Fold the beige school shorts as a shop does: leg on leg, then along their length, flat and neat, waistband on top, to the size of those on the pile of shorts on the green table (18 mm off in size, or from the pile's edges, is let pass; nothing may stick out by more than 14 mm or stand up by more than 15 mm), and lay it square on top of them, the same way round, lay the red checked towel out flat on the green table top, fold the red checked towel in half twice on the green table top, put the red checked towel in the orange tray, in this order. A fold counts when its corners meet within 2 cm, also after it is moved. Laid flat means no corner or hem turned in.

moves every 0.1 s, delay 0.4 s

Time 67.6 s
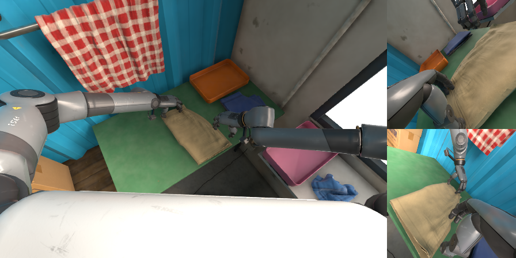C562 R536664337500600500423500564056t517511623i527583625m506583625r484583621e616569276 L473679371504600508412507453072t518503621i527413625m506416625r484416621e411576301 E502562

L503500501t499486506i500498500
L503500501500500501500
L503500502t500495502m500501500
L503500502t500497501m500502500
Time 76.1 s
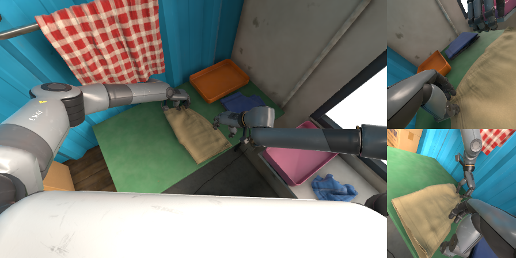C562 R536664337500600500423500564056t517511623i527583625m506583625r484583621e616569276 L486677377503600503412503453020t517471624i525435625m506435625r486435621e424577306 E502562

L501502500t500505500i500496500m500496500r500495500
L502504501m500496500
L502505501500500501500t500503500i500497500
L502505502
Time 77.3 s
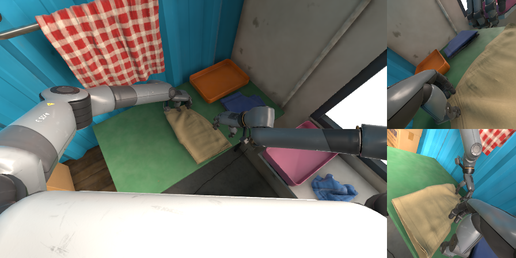C562 R536664337500600500423500564056t517511623i527583625m506583625r484583621e616569276 L487680378501600503412503453030t517477624i526430625m506431624r485430621e427579307 E502562

L501501501t502475492i499513496m500506498
Lt503477493i499512497m500507498r500502500
L501501500t501488496i499506498r500502500
Lt500498500i500502500m500503500r500503500
Lt500503502i500501501m500501501r500503500
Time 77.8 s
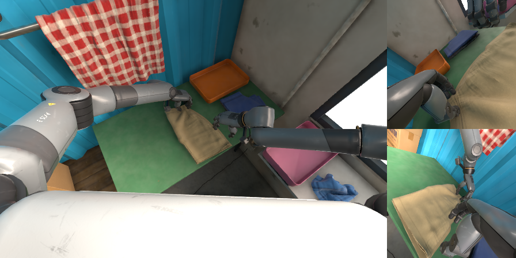C562 R536664337500600500423500564056t517511623i527583625m506583625r484583621e616569276 L487680379501600503412502453023t517472623i525433624m506432624r486435621e428580307 E502562

Lt500505503i500500501r500503500
Lt499506503r500503500
Lt499505502r500503500
Lt499504501
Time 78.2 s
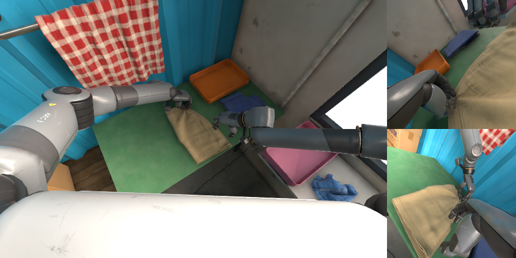C562 R536664337500600500423500564056t517511623i527583625m506583625r484583621e616569276 L487680378502600503412503453001t518456619i525440623m506437623r486437621e428580306 E502562

Lt500504501i500499500
Li500499501r500501500
Lt500503501m500500501
L500500500500500499500t500505501i500497501m500498501r500497500
Lt499509501i500495500m500495500r499492500
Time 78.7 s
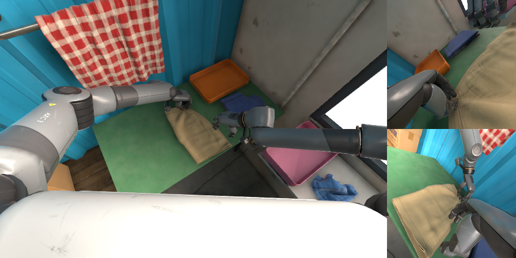C562 R536664337500600500423500564056t517511623i527583625m506583625r484583621e616569276 L488680378502600503412503453007t517462622i525440624m506438624r486442621e428580306 E502562

Lt499511501i501493500m500494500r499492500
L500500500t500510501m500495500r499491500
L501500500500500501500t500509501
Lt500507501
Lt500506501
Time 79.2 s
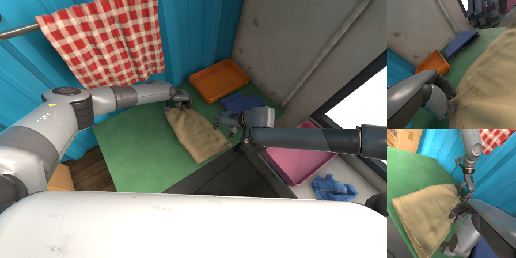C562 R536664337500600500423500564056t517511623i527583625m506583625r484583621e616569276 L488680379502600503412503453013t517466623i525436625m506436624r486439621e428580306 E502562

hold
L499501500
hold
hold
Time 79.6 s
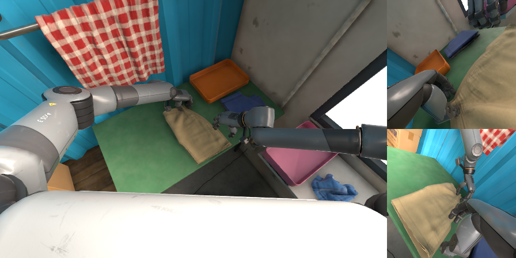C562 R536664337500600500423500564056t517511623i527583625m506583625r484583621e616569276 L488680379501600503412503453027t517475623i526431625m506431625r485431621e428580307 E502562

L500501500
hold
Lt500502500
L499500500
L499496500
L500492500t499501500
L500487499501500500500
L500482498502500501500t500498500
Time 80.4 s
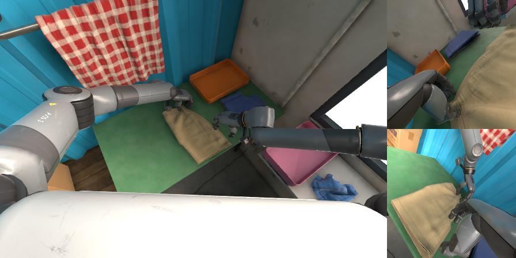C562 R536664337500600500423500564056t517511623i527583625m506583625r484583621e616569276 L488680379501600503412503453029t517477624i526431625m506431625r485430621e428580307 E502562

L500479495503500502500e486473507
L500479491504500502500
L500480484503500502500
L501483482503500502500e477496491
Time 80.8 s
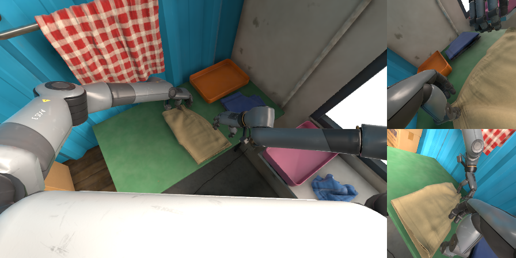C562 R536664337500600500423500564056t517511623i527583625m506583625r484583621e616569276 L488675378501600504412503453030t516478624i526431625m506431625r485430621e425577307 E502562

L501490490e487502493
Le497501498
L500501500
hold
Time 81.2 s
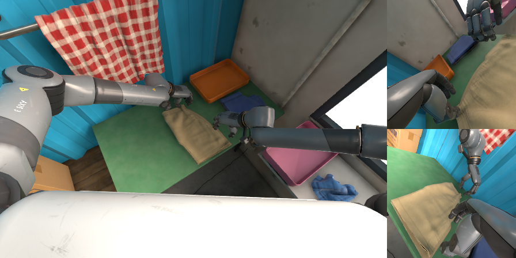C562 R536664337500600500423500564056t517511623i527583625m506583625r484583621e615569276 L488666374497600509412502453028t517476624i526431625m506431625r485430621e417567308 E502562

hold
hold
hold
hold
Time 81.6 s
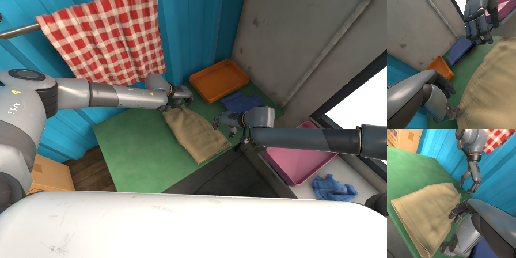C562 R536664337500600500423500564056t517511623i527583625m506583625r484583621e616569276 L488665372497599510412502453028t517476624i526431625m506431625r485430621e414567306 E502562

hold
hold
hold
hold
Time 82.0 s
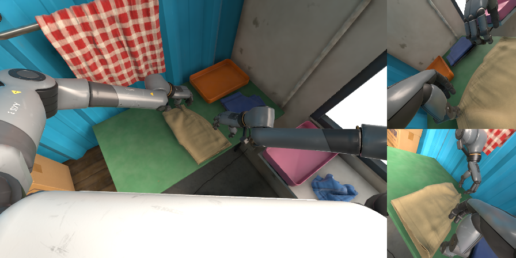C562 R536664337500600500423500564056t517511623i527583625m506583625r484583621e616569276 L488665372497599510412502453028t517476624i526431625m506431625r485430621e414567307 E502562

hold
hold
hold
hold
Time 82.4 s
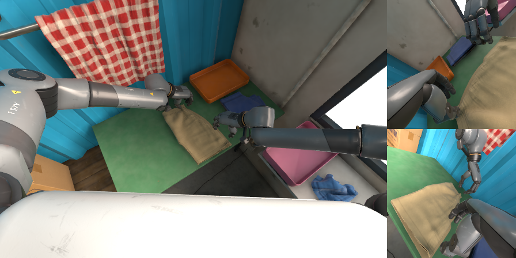C562 R536664337500600500423500564056t517511623i527583625m506583625r484583621e616569276 L488665372497599510412502453028t517476624i526431625m506431625r485430621e414567306 E502562

hold
hold
hold
hold
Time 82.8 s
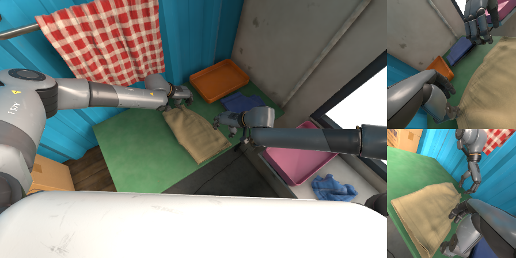C562 R536664337500600500423500564056t517511623i527583625m506583625r484583621e616569276 L488665372497599510412502453028t517476624i526431625m506431625r485430621e414567306 E502562

hold
L498502502499499499500t500503500i500497500m500497500r500497500
L495505504498499499500
L493507504497499499500
